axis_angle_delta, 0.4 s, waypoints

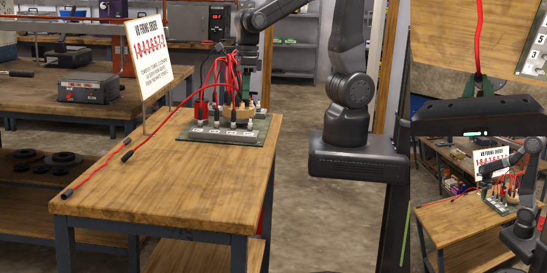R 380 129 224, -1 12 -99, 25 -96 -12, 16. Base. Camera 190 1677 576, 19 -94 -30, -98 -20 2

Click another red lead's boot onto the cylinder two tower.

position: -4.2 -13.9 -0.5; rotation: 0.61 -0.45 0.65 13.3; gripper: 0.0
base: 0.0 0.0 0.0
